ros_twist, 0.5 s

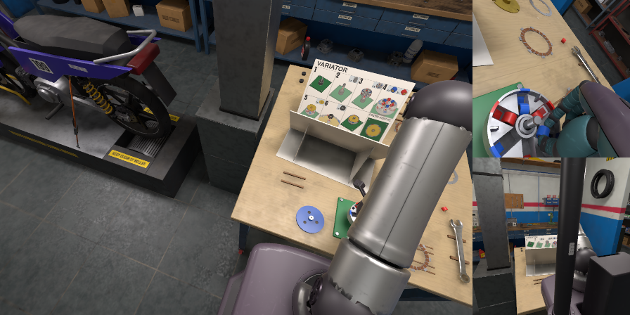R 396 -194 89, 0 0 -100, 49 -87 0, 5, tips 15 31 124, 16 57 126, 7 44 68, -10 41 61, -21 40 55. Base. Camera 7 177 910, 50 18 -85, 34 -94 0

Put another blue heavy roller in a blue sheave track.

twist: {linear: {x: 0.000, y: 0.000, z: 0.001}, angular: {x: 0.00, y: 0.00, z: 0.00}}
gripper: {position: 0.008}
thumb: {thumb_x: 0.000, thumb_y: 0.005, thumb_z: -0.001}
index: {index_x: 0.000, index_y: 0.007, index_z: -0.003}
middle: {middle_x: -0.002, middle_y: -0.001, middle_z: 0.010}
ring: {ring_x: 0.000, ring_y: -0.001, ring_z: 0.008}
little: {little_x: -0.001, little_y: 0.000, little_z: 0.007}
cmd_vel: {linear: {x: 0.000, y: 0.000}, angular: {z: 0.000}}
